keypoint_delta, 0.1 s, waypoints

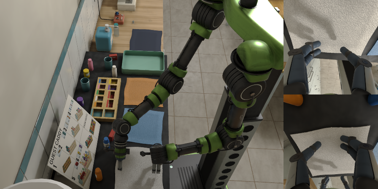R -80 1367 749, 0 100 0, 5 0 100, 49, tips 0 -34 146, 12 32 146, -12 32 146. L 103 1368 741, 0 100 0, 4 0 100, 50, tips 0 34 146, 12 -34 147, -12 -34 147. Base. Camera 1416, 2 74 67, 100 -2 0

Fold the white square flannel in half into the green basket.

R499506498503500500501500500t500500500i500500500m500500500 L500506498500500496500500504t500500500i500500500m500500500 B500500500
